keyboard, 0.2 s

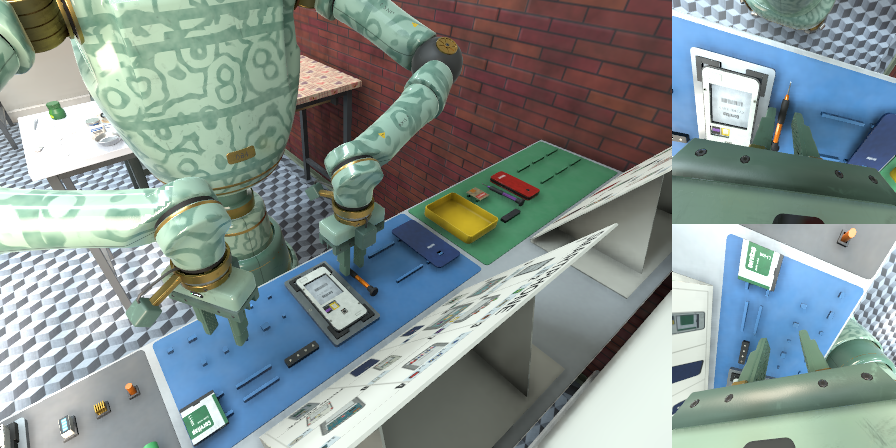R -165 466 317, 0 100 -1, -93 0 37, 42. L 24 515 493, 0 100 0, 78 0 62, 24. Base. Camera 542, -1 64 76, 100 1 0

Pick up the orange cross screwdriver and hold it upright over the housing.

L> a1 f3 s1 x7
